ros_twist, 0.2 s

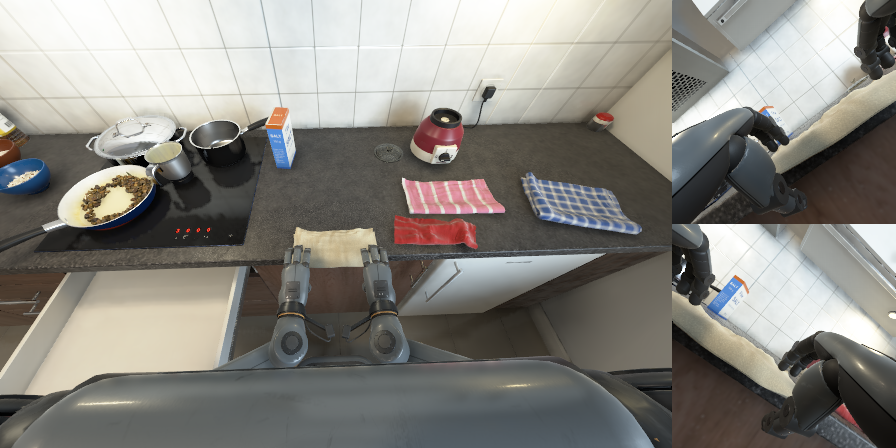R 394 -99 894, 72 0 -70, 70 -1 72, 61, tips 17 9 124, 27 84 125, 6 88 125, -16 85 121. L 399 77 894, 72 -1 -69, -69 0 -72, 64, tips 17 -7 124, 27 -87 125, 6 -89 124, -16 -86 121. Base. Head -2 55. Camera 122 -2 1490, 57 -2 -82, -3 -100 0

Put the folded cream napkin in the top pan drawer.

right_twist: {linear: {x: 0.032, y: 0.001, z: 0.007}, angular: {x: 0.03, y: -0.27, z: 0.00}}
right_gripper: {position: 0.056}
right_thumb: {thumb_x: 0.000, thumb_y: 0.025, thumb_z: 0.000}
right_index: {index_x: -0.002, index_y: -0.008, index_z: -0.001}
right_middle: {middle_x: 0.000, middle_y: -0.011, middle_z: 0.000}
right_ring: {ring_x: 0.001, ring_y: -0.015, ring_z: 0.000}
left_twist: {linear: {x: 0.032, y: 0.004, z: 0.004}, angular: {x: 0.00, y: -0.24, z: 0.00}}
left_gripper: {position: 0.057}
left_thumb: {thumb_x: 0.000, thumb_y: 0.000, thumb_z: 0.000}
left_index: {index_x: 0.000, index_y: 0.010, index_z: 0.001}
left_middle: {middle_x: 0.000, middle_y: 0.005, middle_z: 0.000}
left_ring: {ring_x: 0.001, ring_y: 0.012, ring_z: 0.000}
cmd_vel: {linear: {x: 0.000, y: 0.000}, angular: {z: 0.00}}
head: {pan: 0.00, tilt: 0.00}
